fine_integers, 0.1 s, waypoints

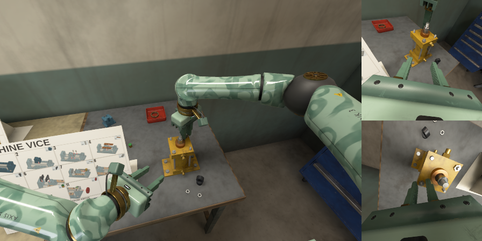R 514 -127 164, -2 1 -100, -54 84 2, 21. L 368 16 173, 62 -62 -49, -71 -70 0, 48. Base. Head -13 44. Camera 127 -18 621, 71 -16 -69, -22 -98 0
51388,-12656,16363,8889,-30008,-255,2127,36789,1592,17301,22305,-9287,13138,4799,0,0,0,-2211,7597

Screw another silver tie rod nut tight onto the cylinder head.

51442,-12699,16384,21414,-22811,-295,2226,36848,1571,17306,22305,-9286,13141,4799,-31,6,-6,-2263,7599
